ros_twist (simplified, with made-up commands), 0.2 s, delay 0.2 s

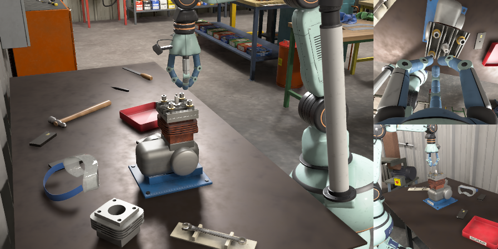R 348 209 313, -1 1 -100, 43 -90 -1, 12, tips 0 -15 145, 12 7 145, -12 7 145. Base. Camera -63 1305 711, 32 -85 -41, -94 -35 0

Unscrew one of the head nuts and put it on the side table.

twist: {linear: {x: -0.025, y: 0.005, z: -0.034}, angular: {x: 0.00, y: 0.04, z: -1.23}}
gripper: {position: 0.022}
thumb: {thumb_x: 0.000, thumb_y: 0.000, thumb_z: 0.000}
index: {index_x: 0.000, index_y: 0.000, index_z: 0.000}
middle: {middle_x: 0.000, middle_y: 0.000, middle_z: 0.000}
cmd_vel: {linear: {x: 0.000, y: 0.000}, angular: {z: 0.00}}
